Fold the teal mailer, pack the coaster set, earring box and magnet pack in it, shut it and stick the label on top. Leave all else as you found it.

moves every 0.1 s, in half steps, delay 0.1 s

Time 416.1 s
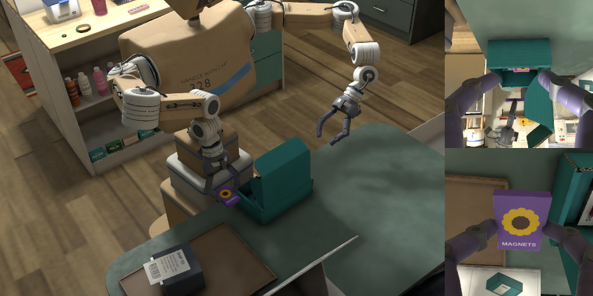C540 R479772531516596479581500559043t500471645i500531646e438677513 L562769580443570457560500420040t500528646i500472647e587703663

R555506594e605492565
R578506581e596486573
R594506568502498499500e582502571
R596508538e561520554
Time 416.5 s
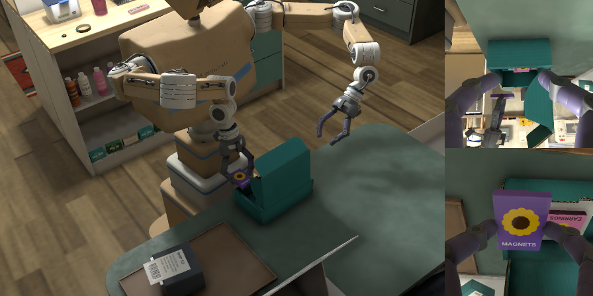C540 R495774548515597479580501560043t500471645i500531646e459676528 L562769580442569457560500420040t500528646i500472647e587703663

R587512507
R580520482
R564530467
R544544467
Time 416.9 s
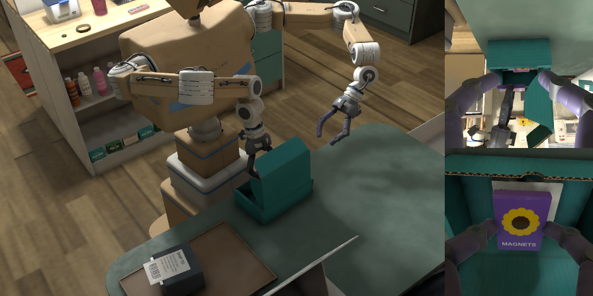C540 R513779547515597480580500560043t500471645i500531646e466682534 L562769580443570457560500420040t500528646i500472647e587703663

R520554476
R505548487
R499534494t500518495i500473492
R497518497t500506499i500490499
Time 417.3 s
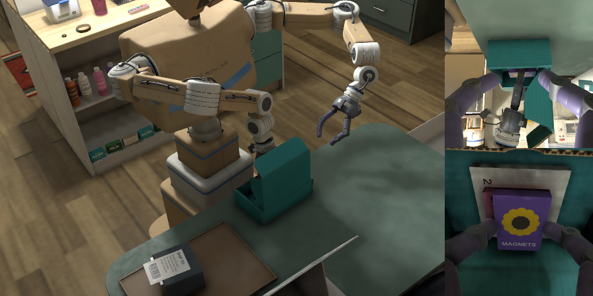C540 R516789544515597480580500560043t500471645i500531646e468690534 L562769580443570457560500420040t500528646i500472647e587703663

R497506499499500498500t500499500i500501500
Rt500497500i500503500
Rt500496500i500505500
Rt500490500i500509500
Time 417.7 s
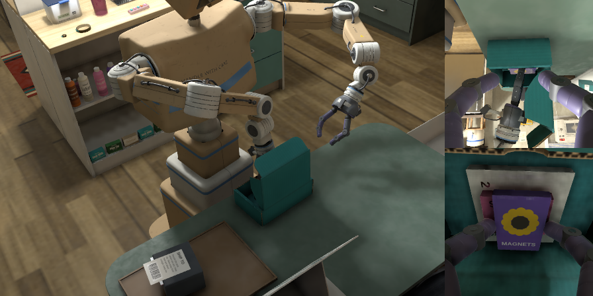C540 R516790543516597479580500560049t500468645i500534646e468691534 L562769580443570457560500420040t500528646i500472647e587703663

Rt500489500
Rt500489500i500504500
Rt500497500
Rt500501501
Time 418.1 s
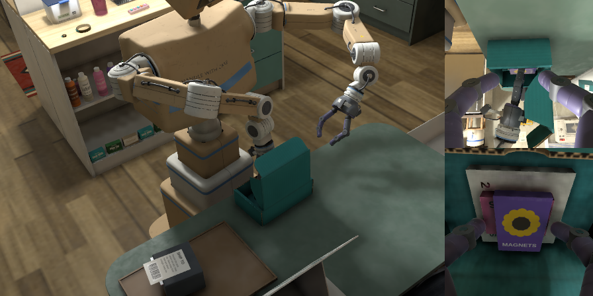C540 R516790543516597479580500560066t500457646i500541646e468691534 L562769580443570457560500420040t500528646i500472647e587703663

hold
Rt500502500
Rt500501500
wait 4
R495496498
hold
hold
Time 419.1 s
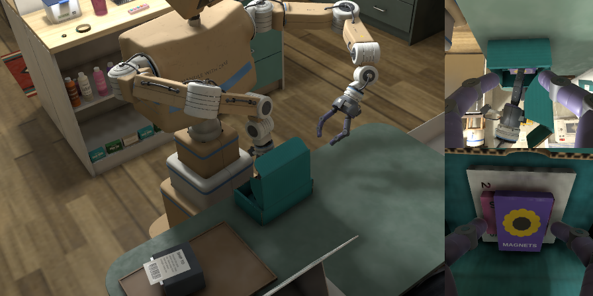C540 R516790543516597480580500560065t500459646i500541646e468691534 L562769580443569457560500420040t500528646i500472647e587703663

hold
Lt500504501i500496501
Lt500523502i500477502
Lt500549496i500450496
Lt500560484i500440487
